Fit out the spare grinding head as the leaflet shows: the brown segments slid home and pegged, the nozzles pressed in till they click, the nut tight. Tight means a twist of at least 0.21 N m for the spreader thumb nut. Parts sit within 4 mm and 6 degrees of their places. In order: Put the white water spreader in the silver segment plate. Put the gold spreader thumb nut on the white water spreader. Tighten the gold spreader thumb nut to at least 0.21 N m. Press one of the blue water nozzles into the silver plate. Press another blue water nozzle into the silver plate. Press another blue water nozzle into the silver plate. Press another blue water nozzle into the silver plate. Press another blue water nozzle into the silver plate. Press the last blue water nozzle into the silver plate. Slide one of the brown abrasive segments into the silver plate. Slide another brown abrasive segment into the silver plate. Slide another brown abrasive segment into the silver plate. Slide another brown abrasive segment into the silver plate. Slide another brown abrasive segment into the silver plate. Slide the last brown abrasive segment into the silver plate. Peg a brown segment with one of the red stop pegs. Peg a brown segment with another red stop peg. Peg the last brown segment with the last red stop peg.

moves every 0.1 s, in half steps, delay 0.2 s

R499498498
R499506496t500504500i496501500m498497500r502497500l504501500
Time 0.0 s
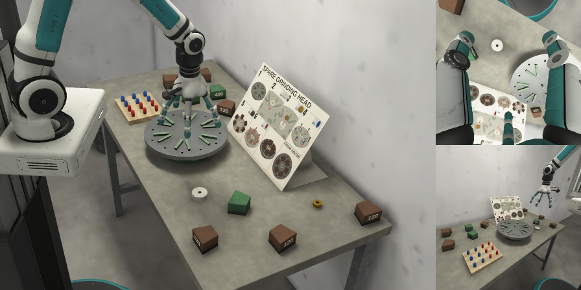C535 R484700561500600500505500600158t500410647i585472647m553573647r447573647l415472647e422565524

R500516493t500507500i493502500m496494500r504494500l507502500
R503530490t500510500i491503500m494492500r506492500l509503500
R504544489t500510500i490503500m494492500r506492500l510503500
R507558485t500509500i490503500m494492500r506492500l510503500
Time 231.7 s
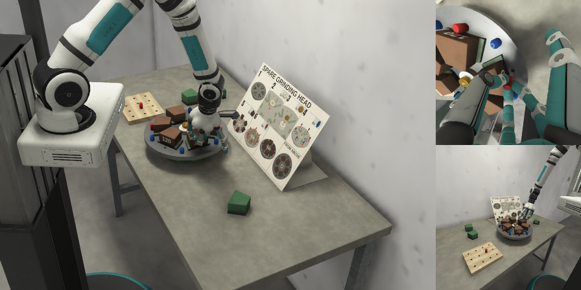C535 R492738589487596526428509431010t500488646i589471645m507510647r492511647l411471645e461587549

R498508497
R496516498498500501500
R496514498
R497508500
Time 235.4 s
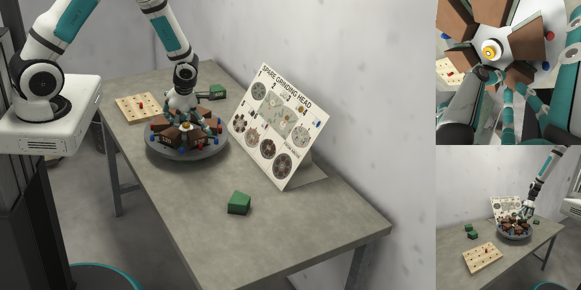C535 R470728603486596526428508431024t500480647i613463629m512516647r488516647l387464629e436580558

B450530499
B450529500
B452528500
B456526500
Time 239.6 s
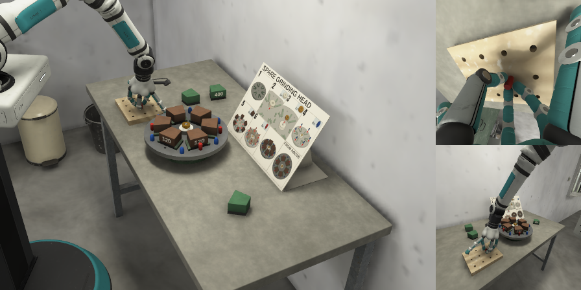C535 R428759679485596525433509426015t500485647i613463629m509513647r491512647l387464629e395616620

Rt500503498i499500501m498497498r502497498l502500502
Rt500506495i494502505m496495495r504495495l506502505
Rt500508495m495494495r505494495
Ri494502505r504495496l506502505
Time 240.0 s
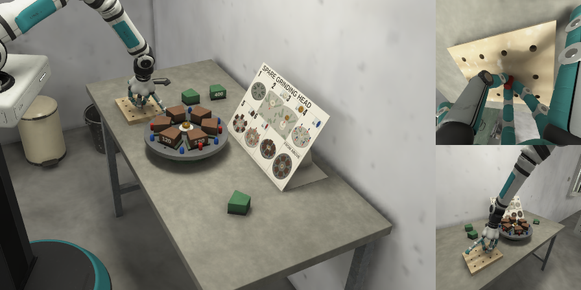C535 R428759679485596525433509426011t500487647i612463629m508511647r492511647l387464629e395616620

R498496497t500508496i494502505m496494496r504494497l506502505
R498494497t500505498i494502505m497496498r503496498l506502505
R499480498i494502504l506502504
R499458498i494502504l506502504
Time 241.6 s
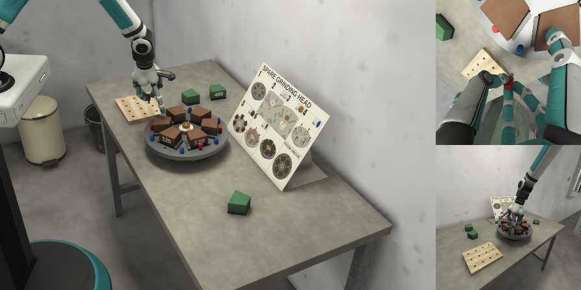C535 R443726637500597526405508471010t500488646i590471645m508511646r492510646l411471645e390584592

R541494377502544499500
R541496377502544499500
R537504385502542499500
R533516396503538498500
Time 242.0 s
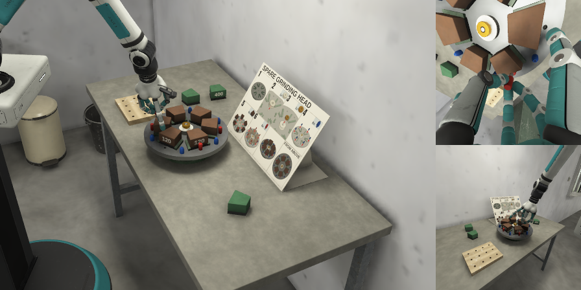C535 R452725611509596526400508503010t500488646i590471645m508511646r492510646l411471645e392580579

R523534423502526499500
R512550459500514500500
R503554488
R498544497
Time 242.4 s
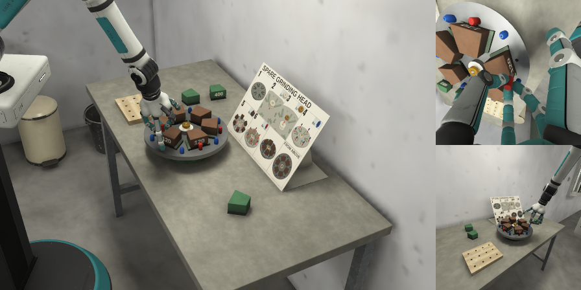C535 R459732591515596525404508528010t500488646i590471645m508511646r492510646l411471645e398584569

R496526498t500506497i499500500m496495497r504495497
R498510497500500497500t500505498m497496498r503496498
Ri500499500
Rt500505497i501499500m497495497l499500499
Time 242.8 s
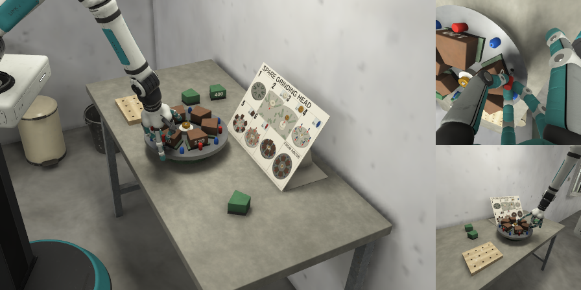C535 R459739591516596524404509528010t500487646i589471645m508511646r492511646l411471645e402588569

hold
R498502501
R498512501
R500516500
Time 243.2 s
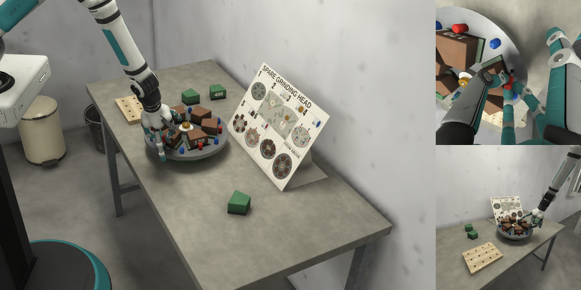C535 R459739591517596524404509528010t500487646i590470645m508511647r492511647l410471644e402588569

R500512500
R498506501
R497504500
R499506498
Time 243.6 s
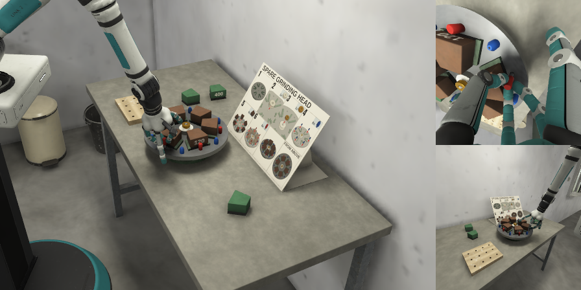C535 R460742591516596524404509528010t500487646i590470645m508511646r492511647l410471644e404590570

R499508498
R499506498t500506497m496496497
Rt500507496m496495496l501500501
Rr503495497
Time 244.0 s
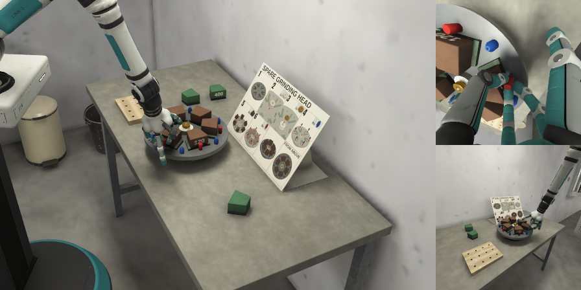C535 R460743591516596525404509528010t500487646i590470645m508511646r493511646l410471644e405591570

Rt500508496i499501500m495494496r503494496
hold
R497502500t500504498m498497498r501497498
R497510500t500499500i501499500m501500500r500500501
R499510498r500501500l499500500
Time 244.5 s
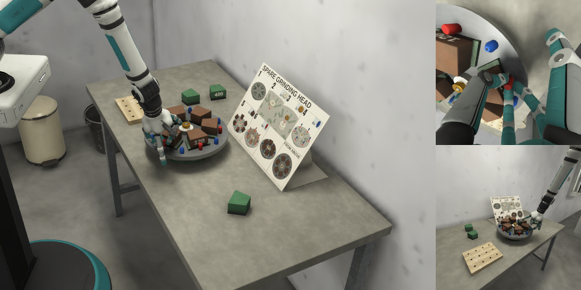C535 R460744591516596524404509528010t500487646i589471645m508511646r493511646l411471645e406592570

R499506498t500499500m500501500r499501500
R498500497m500501500
R495496496t500499500m500502500r498501500
R495482496t500495499i501500499m503504500r496504500l499500499
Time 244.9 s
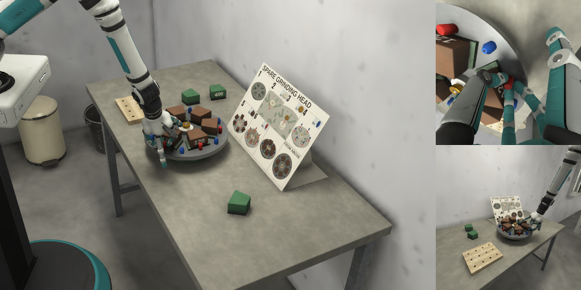C535 R460746591516596524404509528013t500486646i590470645m509512647r493512646l409471645e406593570

R498462497t500491500i512497493m505507500r492508500l490497494
R498436497500498500500t500489500i516495490m507509500r492510500l484495490
R496412498499496498500t500488500i517495488m507510500r491511500l484495489
R497398500499490498500t500491500i512496491m505507500r495507500l488496491
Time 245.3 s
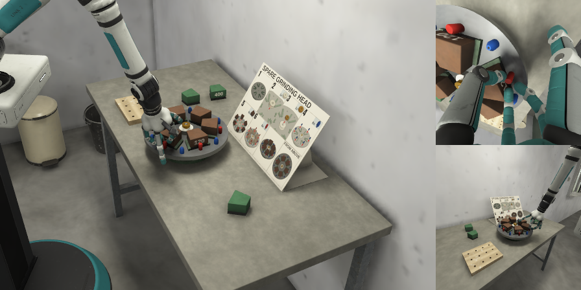C535 R459740591517596524404509528025t500479646i596469642m512516646r488517646l405469642e404590570

R499398498498486497500t500496500i508497493l492497493
R499410496498486497500
R499424498499486498500l497499497
R499436498499488498500i504499497
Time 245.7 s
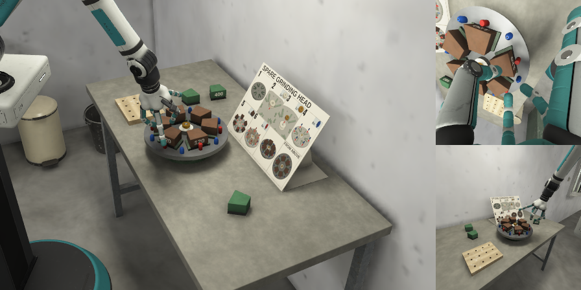C535 R459719591517595524403512520045t500469646i611464631m518524646r482525646l390464632e391578568

R499446498499490498500i504499496
R497462500499494498500
R499482498i501500499
hold
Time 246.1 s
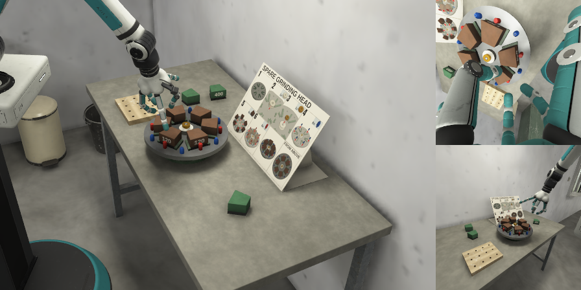C535 R459706591517596524402514512045t500470646i612463629m518525646r482525646l388464629e380571567

hold
hold
hold
hold
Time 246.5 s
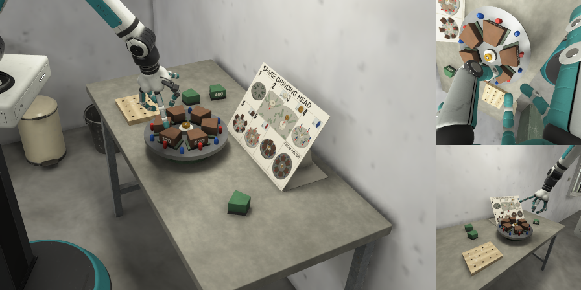C535 R460705591517596524402514512045t500470646i613464629m518525646r482525646l388464629e380571567

hold
hold
hold
hold
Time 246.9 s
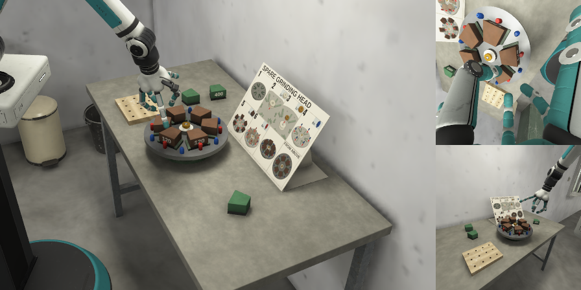C535 R459705591517596524402514512045t500470646i613464629m518525646r482525646l388464629e380570567

hold
hold
hold
hold
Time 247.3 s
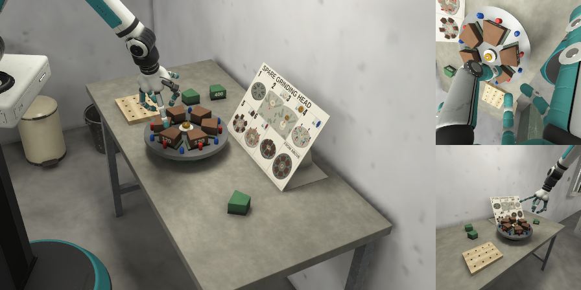C535 R459705591517596524402514512045t500470646i613464629m518525646r482525646l388464629e380570567

done
